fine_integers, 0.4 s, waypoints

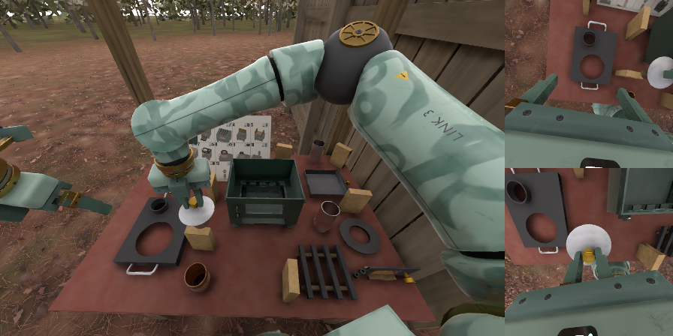R 450 43 250, 0 -1 -100, -13 -99 1, 23. L 469 263 303, 32 -13 -94, -40 -92 0, 110. Base. Head -17 43. Camera 169 -24 599, 70 -22 -68, -30 -96 0
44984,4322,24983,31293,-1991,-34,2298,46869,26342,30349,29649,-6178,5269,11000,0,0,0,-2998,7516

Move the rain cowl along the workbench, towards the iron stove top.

52922,2915,21983,30967,-4827,77,1304,46954,26346,30313,29704,-6243,5304,11000,8,0,-3,-2997,7518
